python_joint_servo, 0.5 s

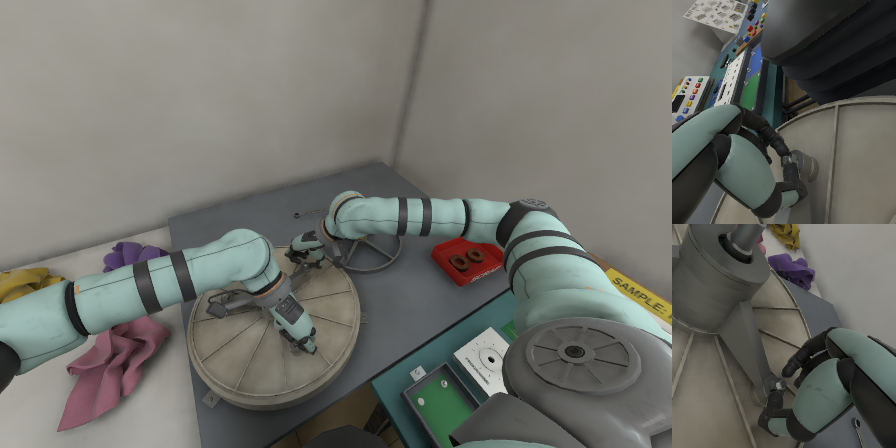R joints 51 67 -56 112 81 -56 28, 477 -191 68, 0 0 -100, 72 70 0, 11, tips 15 23 91, 15 56 91, 6 37 62. L joints 83 17 -80 85 138 -82 -52, 318 -102 68, 0 0 -100, 87 49 0, 4, tips 15 -27 90, 16 -50 92, 5 -36 56. Torso joints 278. Base. Head -30 38. Camera 115 -44 562, 62 -39 -68, -49 -87 4
right.servo_j([0.889, 1.166, -0.972, 1.953, 1.420, -0.972, 0.481])
right.gripper.move(0.011)
right.move_thumb(0.015, 0.023, 0.091)
right.move_index(0.015, 0.056, 0.091)
right.move_middle(0.006, 0.037, 0.062)
left.servo_j([1.441, 0.288, -1.391, 1.480, 2.401, -1.423, -0.907])
left.gripper.move(0.004)
left.move_thumb(0.015, -0.027, 0.090)
left.move_index(0.016, -0.050, 0.092)
left.move_middle(0.005, -0.036, 0.056)
torso.move(0.278)
base.move(0.000, 0.000, 0.000)
head.move(-0.517, 0.666)

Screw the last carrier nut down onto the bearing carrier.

right.servo_j([0.888, 1.168, -0.971, 1.955, 1.419, -0.971, 0.480])
right.move_index(0.015, 0.056, 0.092)
left.servo_j([1.465, 0.460, -1.488, 1.786, 1.892, -0.895, -0.233])
left.gripper.move(0.011)
left.move_thumb(0.014, -0.022, 0.090)
left.move_index(0.016, -0.054, 0.091)
left.move_middle(0.005, -0.036, 0.058)
head.move(-0.519, 0.665)
